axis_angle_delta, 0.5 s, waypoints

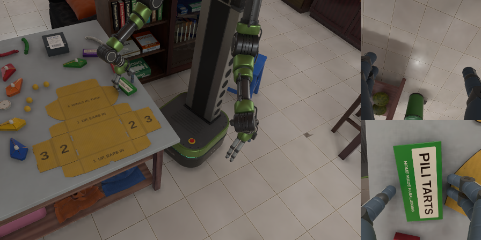R 449 -174 773, 0 12 -99, 100 -5 0, 78, tips 0 -48 146, 12 48 146, -12 48 146. L 382 527 841, 6 2 -100, -100 3 -6, 126, tips 0 75 145, 12 -74 147, -12 -74 147. Base. Camera 1152 743 1886, -51 -38 -77, -68 73 9

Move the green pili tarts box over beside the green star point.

right position: 0.0 0.0 -0.8; rotation: -0.83 -0.53 -0.19 0.1; gripper: 6.6; thumb: 0.0 0.6 0.0; index: 0.0 -0.6 0.0; middle: 0.0 -0.8 0.0
left position: 0.0 0.1 0.0; rotation: 0.08 0.03 1.00 0.4
base: 0.0 0.0 0.0
